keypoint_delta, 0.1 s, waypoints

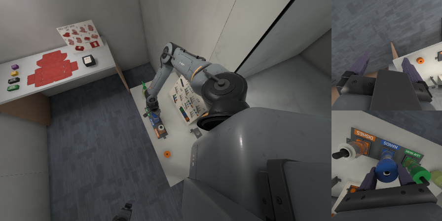R -92 905 363, 0 100 0, -83 0 56, 56. L -194 757 -264, 0 100 0, 18 0 98, 94. Base. Head -80 66. Camera 1071, 0 91 41, 100 0 0

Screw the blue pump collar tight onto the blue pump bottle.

R508511512482499485494499477 L500501500 B500500499 E501500
